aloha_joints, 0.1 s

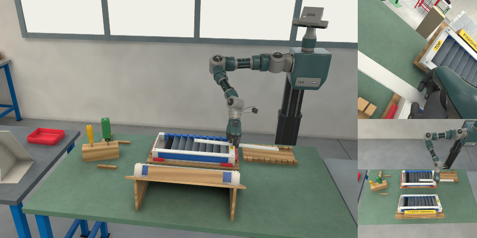R joints 65 87 -90 110 53 -36 42, 478 -384 111, 1 0 -100, 100 1 1, 12, tips 17 27 107, 18 65 108, 7 43 66, -10 41 59, -21 38 54. Torso joints 800. Base. Camera 1883 -489 926, -89 -12 -43, -14 99 0
[1.140, 1.512, -1.571, 1.921, 0.924, -0.623, 0.733, 0.13, 0.017, 0.027, 0.107, 0.018, 0.065, 0.108, 0.007, 0.043, 0.066, -0.010, 0.041, 0.059, -0.021, 0.038, 0.054, 0.800, 0.000, 0.000, 0.000]

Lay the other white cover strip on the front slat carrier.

[1.117, 1.678, -1.568, 1.974, 1.054, -0.548, 0.573, 0.00, 0.018, 0.044, 0.099, 0.020, 0.049, 0.099, 0.007, 0.043, 0.066, -0.010, 0.040, 0.059, -0.020, 0.038, 0.054, 0.800, 0.000, 0.000, 0.000]
